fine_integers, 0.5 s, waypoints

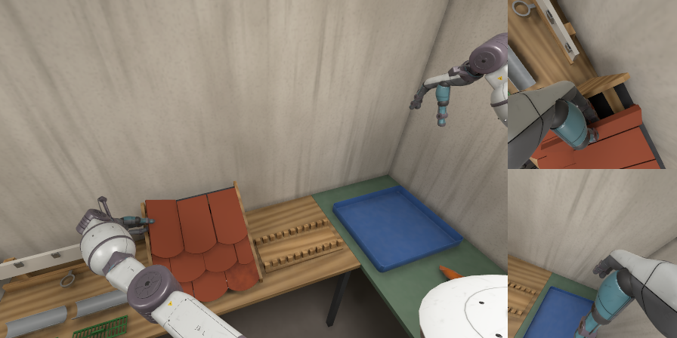R 722 -381 764, 0 0 -100, 100 0 0, 119, tips 21 -14 152, 30 130 154, 6 130 155. L 782 747 319, 38 -85 -38, -22 -48 85, 7, tips 18 -39 153, 31 -64 155, 6 -68 153. Base. Camera -30 324 1182, 79 -7 -61, -13 -99 -5
72223,-38068,76353,22188,22224,-22,11900,2127,-1358,15191,2995,12957,15361,573,13025,15452,78197,74688,31874,20003,78,5401,672,1782,-3884,15285,3115,-6410,15451,577,-6782,15348,0,0,0

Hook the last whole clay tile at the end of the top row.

72147,-38140,76352,22191,22230,-5,11900,2124,-1353,15192,2996,12954,15362,572,13023,15453,78266,74695,31850,19941,-72,5391,0,2373,-6656,14291,2903,-4747,14713,589,-5864,14936,2,6,-2
